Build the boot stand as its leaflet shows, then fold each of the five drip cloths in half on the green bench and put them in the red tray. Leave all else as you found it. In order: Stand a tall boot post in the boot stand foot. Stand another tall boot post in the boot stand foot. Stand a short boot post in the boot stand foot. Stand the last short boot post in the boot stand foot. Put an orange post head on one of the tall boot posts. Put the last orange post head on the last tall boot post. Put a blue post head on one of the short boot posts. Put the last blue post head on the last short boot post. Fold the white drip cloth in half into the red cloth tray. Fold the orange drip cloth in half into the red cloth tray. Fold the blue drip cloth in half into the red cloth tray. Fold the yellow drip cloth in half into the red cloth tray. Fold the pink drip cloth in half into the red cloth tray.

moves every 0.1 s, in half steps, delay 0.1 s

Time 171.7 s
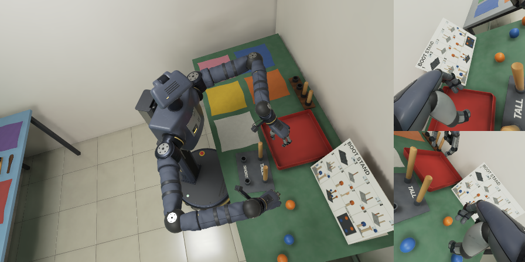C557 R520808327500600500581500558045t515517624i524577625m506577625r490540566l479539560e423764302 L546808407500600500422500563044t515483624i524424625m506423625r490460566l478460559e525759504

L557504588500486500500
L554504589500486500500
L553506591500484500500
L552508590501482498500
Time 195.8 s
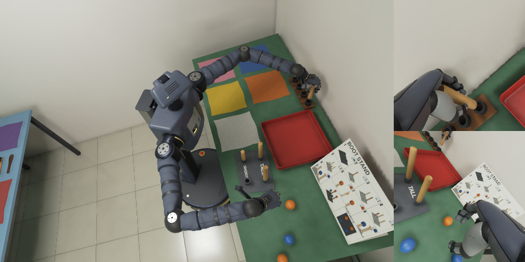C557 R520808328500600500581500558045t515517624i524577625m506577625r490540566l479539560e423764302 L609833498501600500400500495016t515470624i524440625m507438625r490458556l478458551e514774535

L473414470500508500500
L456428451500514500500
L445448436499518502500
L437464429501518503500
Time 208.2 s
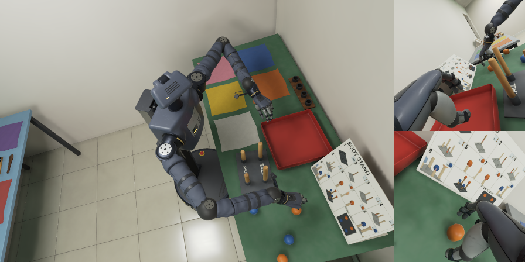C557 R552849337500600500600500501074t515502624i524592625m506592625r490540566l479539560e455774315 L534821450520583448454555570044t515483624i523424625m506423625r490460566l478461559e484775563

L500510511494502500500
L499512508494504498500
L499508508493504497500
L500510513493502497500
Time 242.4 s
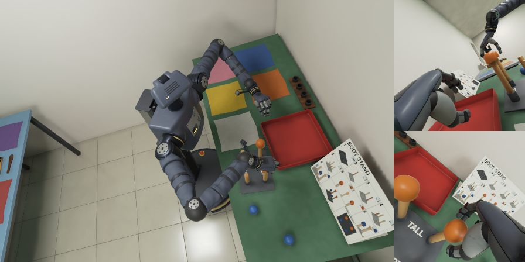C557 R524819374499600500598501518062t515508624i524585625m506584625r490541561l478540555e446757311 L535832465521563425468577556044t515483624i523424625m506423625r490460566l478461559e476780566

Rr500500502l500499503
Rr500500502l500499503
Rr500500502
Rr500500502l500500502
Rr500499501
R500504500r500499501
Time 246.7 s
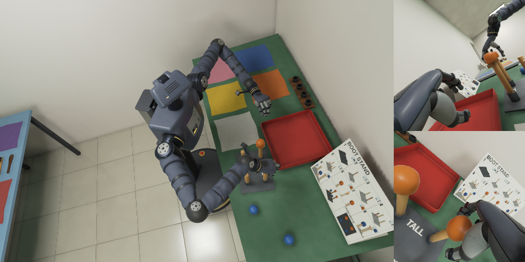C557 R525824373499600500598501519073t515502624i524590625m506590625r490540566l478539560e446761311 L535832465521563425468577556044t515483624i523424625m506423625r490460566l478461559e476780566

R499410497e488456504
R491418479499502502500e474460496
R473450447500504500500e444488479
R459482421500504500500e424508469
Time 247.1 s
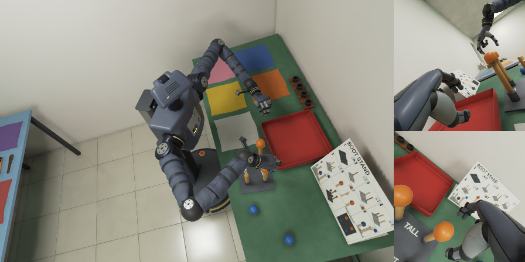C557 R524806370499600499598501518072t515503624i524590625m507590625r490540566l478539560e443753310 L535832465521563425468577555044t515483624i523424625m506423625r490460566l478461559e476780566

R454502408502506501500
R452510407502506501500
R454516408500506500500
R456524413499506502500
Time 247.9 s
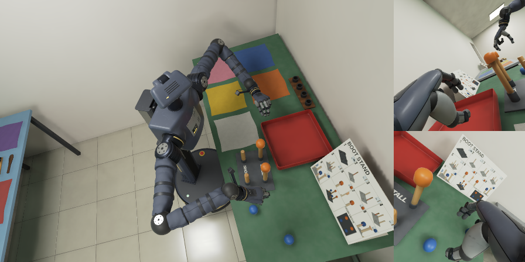C557 R505817335499600500599501510072t515503624i524590625m506590625r490540566l478539560e409764301 L534832464521563425468577556044t515483624i523424625m506423625r490460566l478461559e476780566

R492600493e501516498
R496594499e511518500
R496586500e513518499
R494574500e513516500
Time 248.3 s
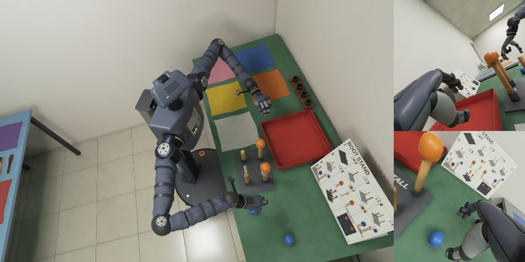C557 R504837333499600500599501510072t515503624i524590625m506590625r490540566l478539560e408769301 L535832465521563425468577556044t515483624i523424625m506423625r490460566l478461559e476780566

R496560500
R496548499
R498534499
R497522501
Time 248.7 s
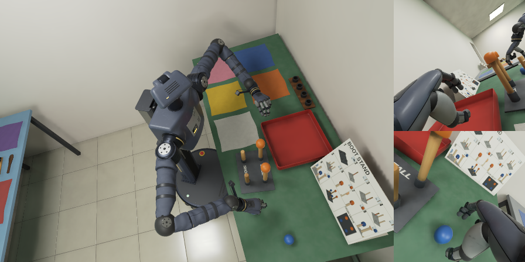C557 R503850333499600500599501510072t515503624i524590625m506590625r490540566l478539560e410772301 L535832465521563425468577556044t515483624i523424625m506423625r490460566l478461559e476780566

hold
R500502500
hold
hold
R500506500500502500500
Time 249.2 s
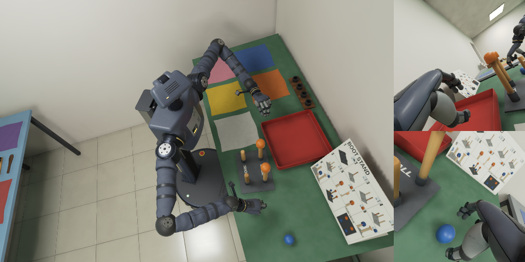C557 R503852333499600500599501510072t515503624i524590625m506590625r490540566l478539560e411772301 L535832465521563425468577556044t515483624i523424625m506423625r490460566l478461559e476780566

R500512500
R503520499
R503528499
R502534501
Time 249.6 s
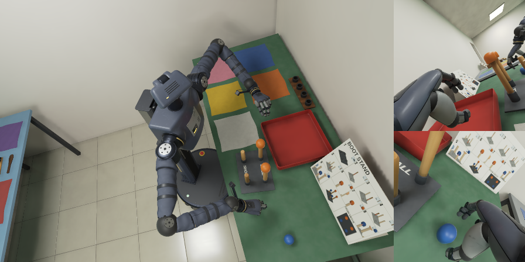C557 R503855333499600500600501510072t515503624i524590625m506590625r490540566l478539560e412773301 L534832465521563425468577556044t515483624i523424625m506423625r490460566l478461559e476780566

R501536503
R502534501
R500530500
R500522500
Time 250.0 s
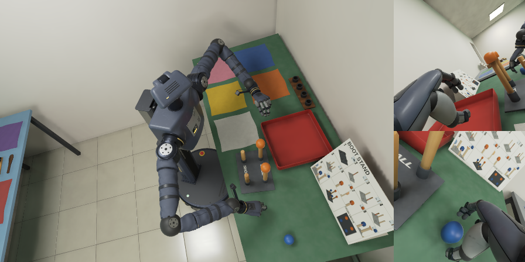C557 R503862333499600500600501510072t515503624i524590625m506590625r490540566l478539560e415776301 L535832465521563425468577556044t515483624i523424625m506423625r490460566l478461559e476780566

R502516501
hold
R500502500
hold
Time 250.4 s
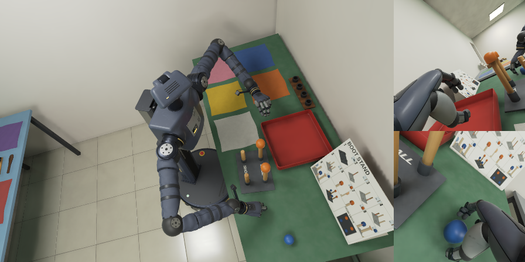C557 R503865333499600500600501510072t515503624i524590625m506590625r490540566l478539560e416778301 L535832465521563425468577556044t515483624i523424625m506423625r490460566l478461559e476780566

hold
Rt500505500i500495500m500496500
Ri500494500m500495500
Rt500505500i500494500m500495500
Rt500505500i500494500m500495500
Rt500505500i500495500m500495500
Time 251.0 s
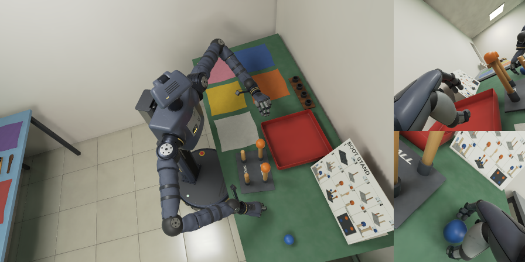C557 R503865333499600500600501510063t515507624i524585625m506586625r490540566l478539560e416778301 L535832465521563425468577556044t515483624i523424625m506423625r490460566l478461559e476780566

Rt500505500i500495500m500495500
Rt500504500i500495500m500495500
Rt500504500i500495500m500495500
Rt500504500i500495500m500495500
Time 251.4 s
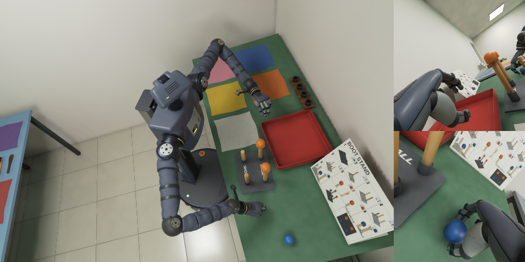C557 R503865333499600500600501510051t515513624i524579625m506580625r490540566l478539560e416778301 L535832465521563425468577556044t515483624i523424625m506423625r490460566l478461559e476780566

Rt500504500i500495500m500495500
Rt500504500i500495500m500495500
Rt500499500i500501500m500495500
Ri500501500m500495500
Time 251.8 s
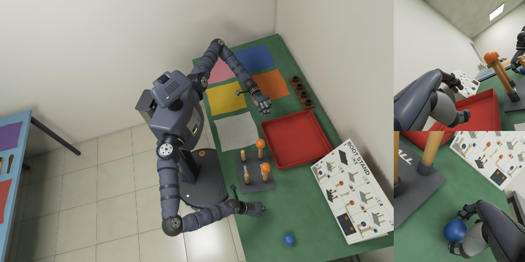C557 R503865333499600500600501510043t515516624i524574625m506574625r490540566l478539560e416778301 L535832465521563425468577556044t515483624i523424625m506423625r490460566l478461559e476780566

Rt500501500i500499500m499500500
Rt501509499i499495499m500498499r500500499l501500499
Rt501516498i499492499m500496498r500500497l501500497
Rt501519497i499491499m500492498
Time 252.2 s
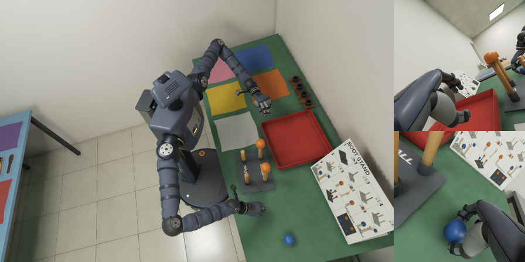C557 R503865333499600500600501510044t515514624i524574625m506572625r490540566l478539560e416778301 L535832465521563425468577556044t515483624i523424625m506423625r490460566l478461559e476780566

Rr500500497
Rt501518497i499490498m500491498r500500497l501500497
Rr500500497
Rr500500497
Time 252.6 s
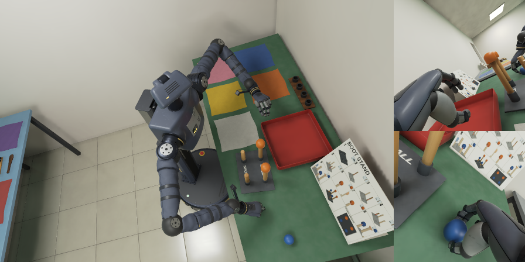C557 R503865333499600500600501510040t515517624i524573626m506571625r490540562l479539557e416778301 L534832465521563425468577556044t515483624i523424625m506423625r490460566l478461559e476780566

R500498500r500500497l500500498
R500490500500498500500
R500480500
R498468499500496500500r500501498l500501498e493478497
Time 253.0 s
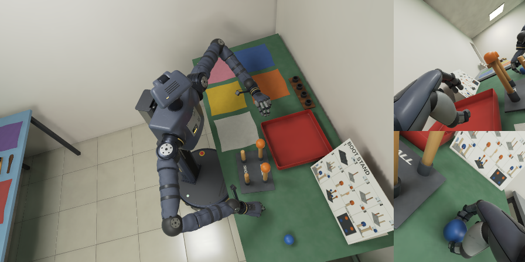C557 R503864333499600500599501510040t515517624i524572625m506571625r491540559l479539554e416777301 L535832464521563425468577556044t515483624i523424625m506423625r490460566l478461559e476780566

R497456501500494500500
R498442499500494500500
R497432501500492500500r499501499l500501499
R498420499500490500500
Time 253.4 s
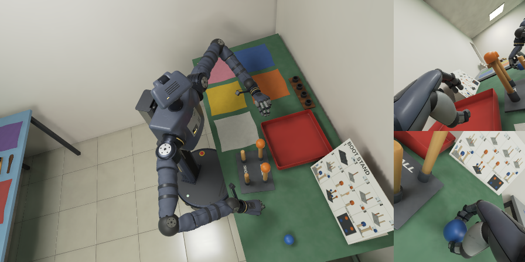C557 R503855333499600500599501514040t515517624i524572625m506571625r491540557l479540552e413773301 L535832465521563425468577556044t515483624i523424625m506423625r490460566l478461559e476780566

R497412501500490500500
R497408501500490500500r500502499l500501499
R495410507499488502500
R495416526501484503500
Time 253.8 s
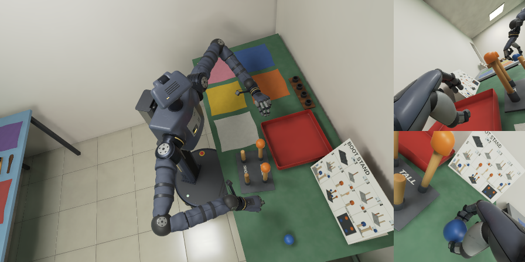C557 R503837333500600499598500521040t515517624i524572625m506571625r490541556l478541551e407769301 L535832464521563425468577556044t515483624i523424625m506423625r490460566l478461559e476780566

R491428546502482501500
R487452568500482500500e513482500
R486474582500482500500e520482499
R485490591500482500500e532484501
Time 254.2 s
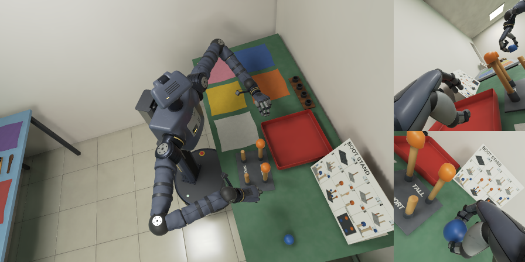C557 R500822342499600500595501533040t515517624i524572625m506571625r490543556l478542550e406766301 L535832464521563425468577556044t515483624i523424625m506423625r490460566l478461559e476780566

R485496591500482500500
R485496591500482500500
R484496592502480501500
R484498592502480501500
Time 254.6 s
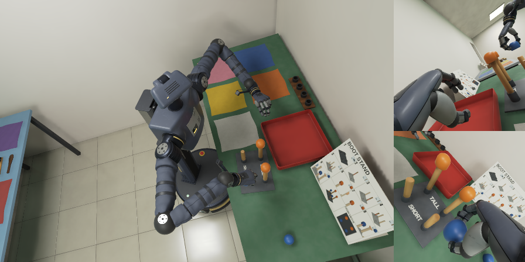C557 R498821359500600499590501544040t515517624i524572625m506571625r490543556l478542550e414763301 L535832465521563425468577556044t515483624i523424625m506423625r490460566l478461559e476780566

R487498591500482500500
R491500593500484500500e577478518
R497500593502486501500
R503502593502488501500
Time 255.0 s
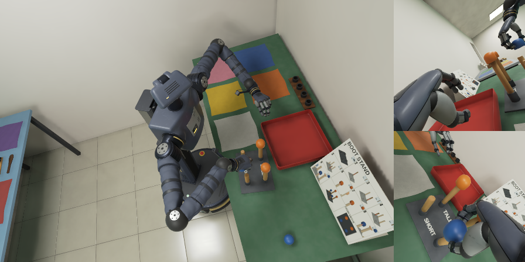C557 R494820381499600499582501557040t515517624i524572625m506571625r490543556l478542550e428760304 L534832464521563425468577556044t515483624i523424625m506423625r490460566l478461559e476780566

R508506591500490500500
R512508581500492500500
R512510569500492500500
R510520547e553504531
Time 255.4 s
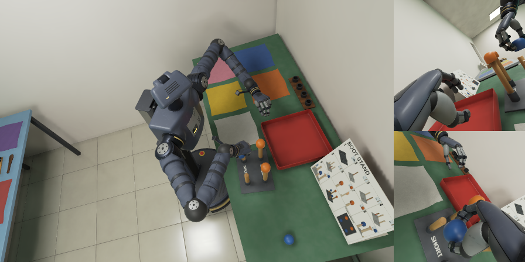C557 R495821399499600499578501563040t515517624i524572625m506571625r490543556l478542550e448758312 L535832465521563425468577556044t515483624i523424625m506423625r490460566l478461559e476780566

R505530527501498498500
R502532511
R500524504
R500514500
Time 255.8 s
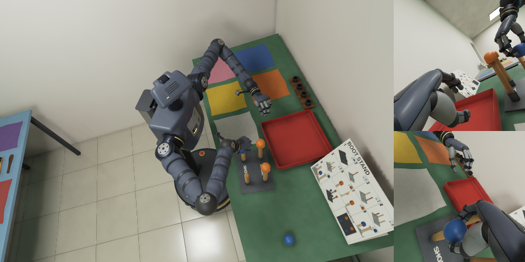C557 R497827408499600499576501565040t515517624i524572625m506571625r490543556l478542550e456760317 L535832465521563425468577556044t515483624i523424625m506423625r490460566l478461559e476780566

hold
hold
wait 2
R500502500
hold
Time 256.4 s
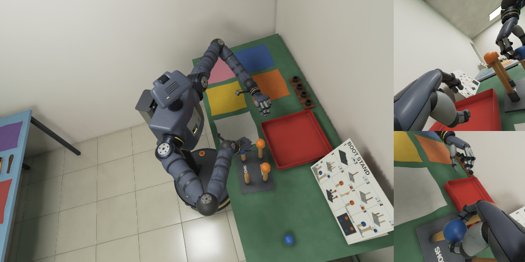C557 R497829408500600499576501565040t515517624i524572625m506571625r490543556l478542550e457762317 L535832465521563425468577556044t515483624i523424625m506423625r490460566l478461559e476780566

R501504498
R503504499
R500506500
R500506500
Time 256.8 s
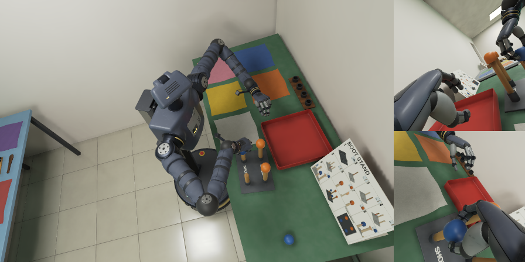C557 R498829408500600499576501565040t515517624i524572625m506571625r490543556l478542550e457762317 L535832465521563425468577556044t515483624i523424625m506423625r490460566l478461559e476780566

R500506500
R500506500
R500508500
R500510500
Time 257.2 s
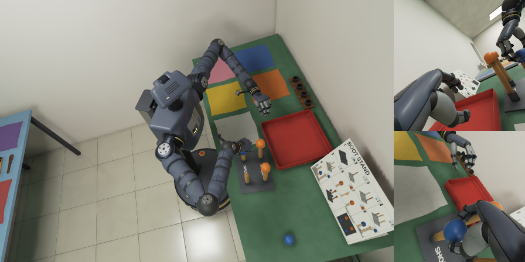C557 R498831408500600499576501565040t515517624i524572625m506571625r490543556l478542550e457764317 L535832465521563425468577556044t515483624i523424625m506423625r490460566l478461559e476780566

R500512500
R498512499
R500512500
R500510500
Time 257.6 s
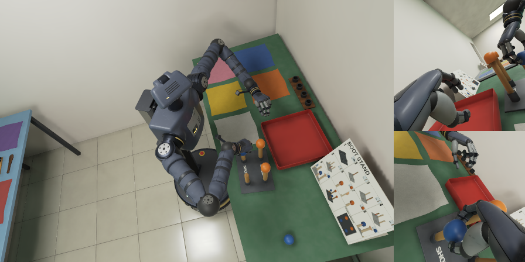C557 R498833408499600499576501565040t515517624i524572625m506571625r490543556l478542550e457765317 L535832465521563425468577556044t515483624i523424625m506423625r490460566l478461559e476780566

R500510500
R500512500
R500512500
R498510499
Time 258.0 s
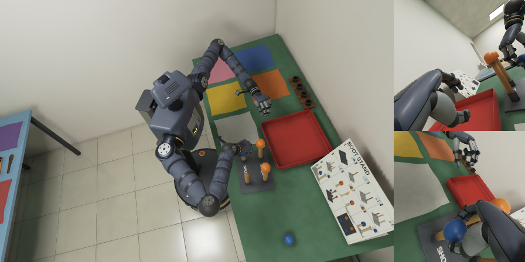C557 R498836408499600499576501565040t515517624i524572625m506571625r490543556l478542550e458767317 L535832465521563425468577556044t515483624i523424625m506423625r490460566l478461559e476780566

R500500500
Rt502519497m499493498
hold
hold
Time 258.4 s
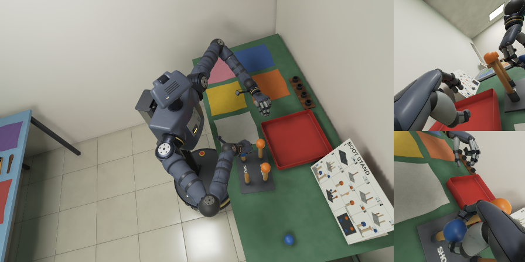C557 R498836408500600499576501565040t515517624i524572625m506571625r490543556l478542550e458768317 L534832465521563425468577556044t515483624i523424625m506423625r490460566l478461559e476780566

R498500499
hold
Rt502516497i500492499m500494498
Rt501507499i500497499m500497499
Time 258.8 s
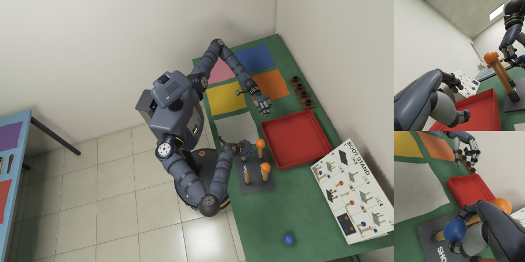C557 R498836408500600499576501565040t515517625i524573625m505571625r490543556l478542550e458768317 L535832465521563425468577556044t515483624i523424625m506423625r490460566l478461559e476780566

Rt500499500i500501500m500501500
Rt500498500i499502500m500502500
Rt500497500i500503500m500503500
Rt500496500i500504500m500504500
Rt500491500i500510500m500512500r500499504l500499503
Rt500494500
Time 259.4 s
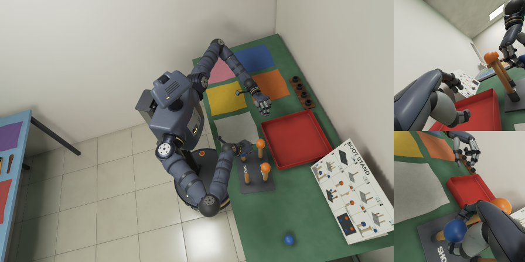C557 R498836408500600499576501565048t515513625i524577625m506575625r490543556l478542550e458768317 L535832465521563425468577556044t515483624i523424625m506423625r490460566l478461559e476780566

Rr500498507l501498506
Rm501503500l500499503
Rr500500504
Rr500500502l500500502
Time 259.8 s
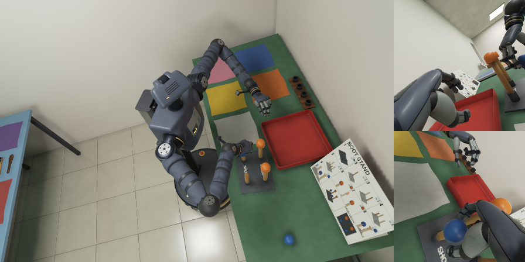C557 R498836408500600499576501565062t515508624i524585625m506585625r490541563l478540556e458768317 L535832465521563425468577556044t515483624i523424625m506423625r490460566l478461559e476780566

Rr500500502
Rt500501500
Rr500500502l500500502
hold
R501506498
R503512497l501500501
R506520496
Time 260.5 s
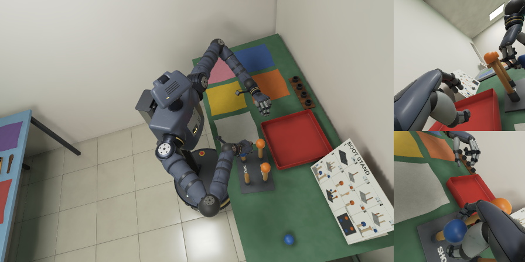C557 R498837408500600499576501565062t515508624i524585625m507585625r490541566l478539559e458768317 L535832465521563425468577556044t515483624i523424625m506423625r490460566l478461559e476780566

R505528498r500499500
R503532499
R501532498
R500528500
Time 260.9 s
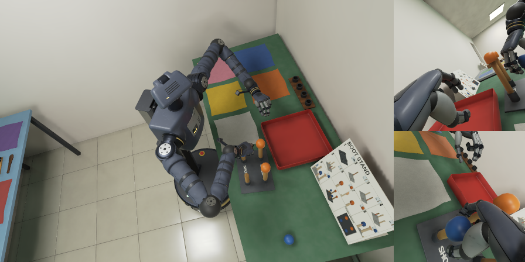C557 R499841407499600499576501565062t515508624i524585625m507585625r490540566l479539560e458772317 L535832465521563425468577556044t515483624i523424625m506423625r490460566l478461559e476780566

R500522500
R500512500
hold
hold
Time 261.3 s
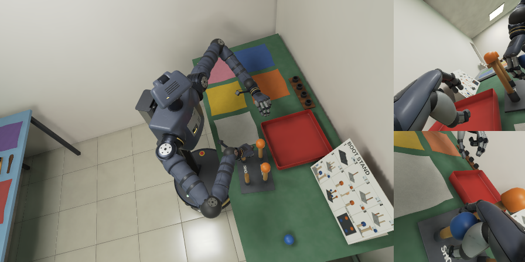C557 R499847407499600499576501565062t515508624i524585625m507585625r490540566l479539560e458775317 L535832465521563425468577556044t515483624i523424625m506423625r490460566l478461559e476780566

hold
R500502500
R500508500
R500512500
R500512500
